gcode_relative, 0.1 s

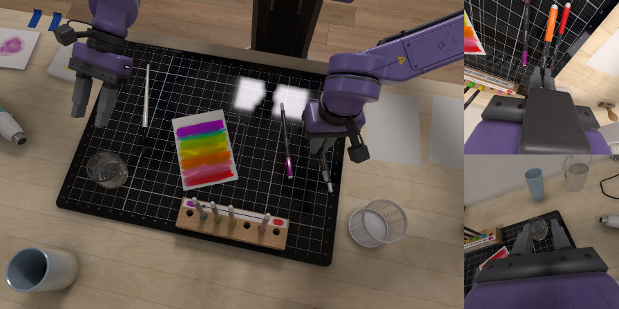R 579 -291 933, 84 -12 -53, -14 -99 0, 39. L 506 144 857, 12 -1 -99, -29 96 -4, 8. Base. Camera 791 46 1499, -33 -10 -94, -24 97 -2

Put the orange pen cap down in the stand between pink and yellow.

T2 G91 G1 X5.0 Y-4.7 Z9.2 A0.7 B-4.0 C-0.6 S0.0
